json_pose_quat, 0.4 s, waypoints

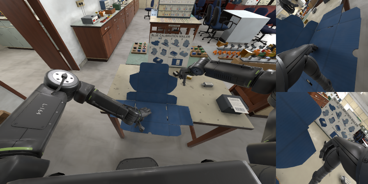R 612 -350 137, 2 1 -100, 100 -3 2, 49, tips 13 -31 89, 17 31 87, 4 30 85, -8 29 82, -16 31 75. L 378 -58 3, -3 4 -100, -65 76 5, 81, tips 12 31 89, 17 -110 90, 3 -111 91, -10 -111 88, -26 -106 69. Base. Head -4 50. Camera 130 -7 593, 64 -4 -77, -7 -100 0
{"right": {"position": [0.612, -0.350, 0.137], "rotation": [0.002, 0.716, 0.698, 0.009], "gripper": 0.049, "thumb": [0.013, -0.031, 0.089], "index": [0.017, 0.031, 0.087], "middle": [0.004, 0.030, 0.085], "ring": [-0.008, 0.029, 0.082], "little": [-0.016, 0.031, 0.075]}, "left": {"position": [0.378, -0.058, 0.003], "rotation": [0.006, 0.347, -0.937, -0.022], "gripper": 0.081, "thumb": [0.012, 0.031, 0.089], "index": [0.017, -0.110, 0.090], "middle": [0.003, -0.111, 0.091], "ring": [-0.010, -0.111, 0.088], "little": [-0.026, -0.106, 0.069]}, "base": [0.000, 0.000, 0.000], "head": [-0.069, 0.872]}

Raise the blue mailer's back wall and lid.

{"right": {"position": [0.615, -0.357, 0.135], "rotation": [0.004, 0.721, 0.693, 0.007], "gripper": 0.048, "index": [0.017, 0.029, 0.087], "middle": [0.005, 0.031, 0.085], "ring": [-0.008, 0.028, 0.081], "little": [-0.015, 0.031, 0.076]}, "left": {"position": [0.376, -0.056, -0.004], "rotation": [0.015, 0.346, -0.937, -0.038], "thumb": [0.012, 0.032, 0.088], "index": [0.018, -0.110, 0.090], "middle": [0.005, -0.098, 0.097], "ring": [-0.011, -0.111, 0.087]}}
